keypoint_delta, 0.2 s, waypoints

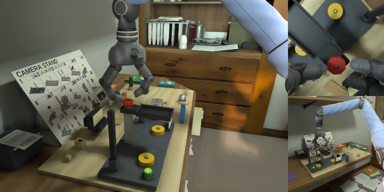R -49 263 614, -1 100 2, -91 0 -41, 40, tips 0 -32 158, 15 31 160, -15 30 160. Base. Camera 461, 0 39 92, 100 0 0

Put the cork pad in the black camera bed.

R494493513496500499504500503t500500501i500500500m500500500 B500500500
